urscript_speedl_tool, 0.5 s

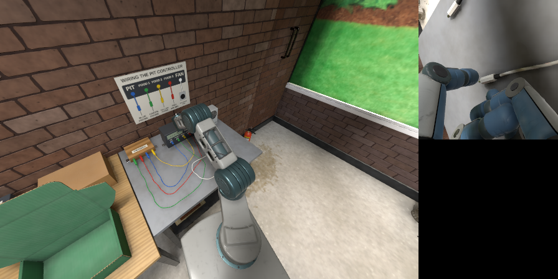R 41 700 620, 61 79 -6, -60 52 61, 21, tips 0 -31 158, -16 0 126, 0 9 158, 23 0 96. Base. Camera 738, 0 72 70, 100 0 0

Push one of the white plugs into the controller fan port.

speedl(in_tool([0.001, 0.002, 0.006, 0.02, 0.01, 0.00]), a=5)
rq_move(222)
set_thumb([0.000, 0.000, 0.000])
set_index([0.000, 0.000, 0.000])
set_middle([0.000, 0.000, 0.000])
set_ring([0.000, 0.000, 0.000])
set_base([0.000, 0.000, 0.000])
